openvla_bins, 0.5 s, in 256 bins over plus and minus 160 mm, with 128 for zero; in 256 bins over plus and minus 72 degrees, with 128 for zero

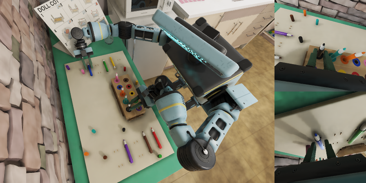R -328 -166 850, 20 89 40, 91 -32 26, 28. L -32 77 670, -77 53 36, -38 -83 41, 20. Base. Camera 719, 10 -48 -87

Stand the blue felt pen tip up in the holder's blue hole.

128 128 128 128 128 128 0 128 128 128 128 128 128 77 128 128 128
